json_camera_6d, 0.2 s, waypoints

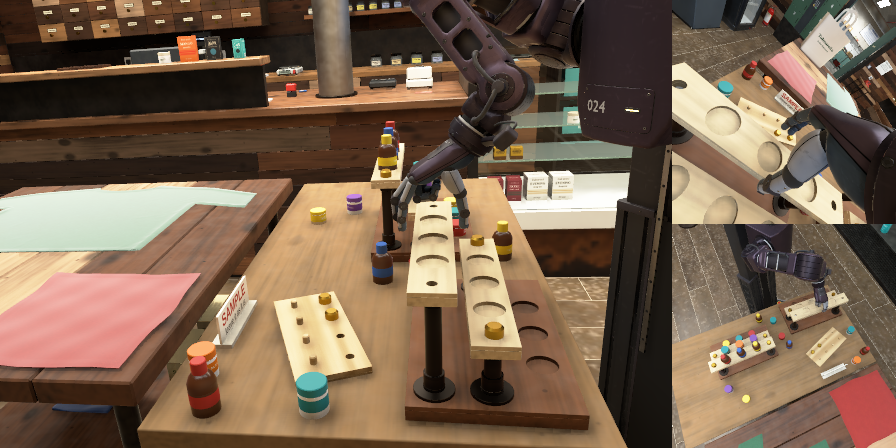R 137 -3 783, 8 93 35, -98 1 19, 72, tips 13 -3 104, 20 81 105, 6 82 105, -8 34 56, -18 33 50. Base. Camera 477, -7 -94 -34
{"arm": {"position": [0.137, -0.003, 0.783], "rotation": [-0.170, 0.357, -0.918, -0.982, 0.012, 0.186], "gripper": 0.072, "thumb": [0.013, -0.003, 0.104], "index": [0.020, 0.081, 0.105], "middle": [0.006, 0.082, 0.105], "ring": [-0.008, 0.034, 0.056], "little": [-0.018, 0.033, 0.050]}, "base": [0.000, 0.000, 0.000]}

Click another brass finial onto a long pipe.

{"arm": {"position": [0.114, -0.015, 0.790], "rotation": [-0.117, 0.358, -0.926, -0.991, 0.026, 0.135], "gripper": 0.047, "thumb": [0.012, 0.010, 0.104], "index": [0.020, 0.070, 0.105], "middle": [0.006, 0.069, 0.105], "ring": [-0.008, 0.034, 0.056], "little": [-0.017, 0.033, 0.050]}, "base": [0.000, 0.000, 0.000]}
